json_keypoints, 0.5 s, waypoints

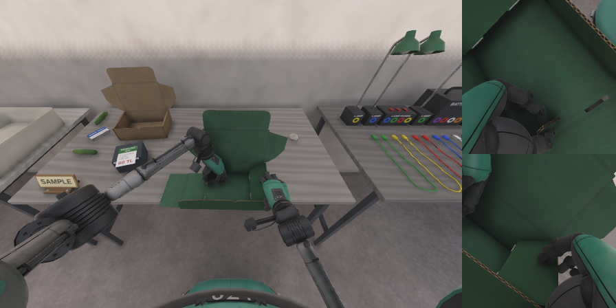R 411 -123 849, 42 3 -91, 91 7 42, 88, tips 15 -3 124, 21 96 125, 7 105 124, -14 96 121, -28 93 108. L 496 98 822, 5 45 -89, 3 89 45, 23, tips 22 -45 123, 24 -60 122, 5 -104 125, -12 -107 122, -28 -103 103. Base. Head 0 43. Camera 102 -1 1377, 70 0 -72, 0 -100 0
{"right": {"points": [360.6, -126.5, 957.9, 361.7, -127.4, 826.2, 459.7, -119.5, 871.5], "thumb": [15.2, -3.0, 124.0], "index": [20.8, 95.9, 125.3], "middle": [6.6, 104.5, 123.9], "ring": [-14.4, 96.2, 120.7], "little": [-27.9, 93.1, 107.7]}, "left": {"points": [489.9, 44.0, 928.7, 496.9, 116.8, 831.2, 495.5, 78.6, 812.0], "thumb": [21.6, -44.5, 122.6], "index": [24.1, -60.2, 122.5], "middle": [5.0, -104.3, 124.8], "ring": [-12.4, -106.6, 122.0], "little": [-28.3, -103.3, 102.6]}, "base": [0.0, 0.0, 0.000], "head": [0.000, 0.750]}

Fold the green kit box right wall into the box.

{"right": {"points": [381.4, -78.9, 961.5, 370.3, -114.5, 838.4, 459.0, -108.4, 863.3], "thumb": [15.1, -1.1, 124.8], "index": [20.9, 95.3, 125.5], "middle": [4.2, 98.3, 125.8], "ring": [-12.6, 91.3, 121.6], "little": [-27.8, 94.0, 107.1]}, "left": {"points": [490.2, 43.3, 915.5, 496.6, 115.7, 818.9, 495.4, 91.5, 804.8], "thumb": [21.5, -72.8, 106.1], "index": [20.6, -42.1, 115.4], "middle": [6.4, -102.2, 126.6], "ring": [-12.3, -106.6, 122.0], "little": [-28.4, -103.3, 102.6]}, "base": [-0.1, 0.0, 0.000]}
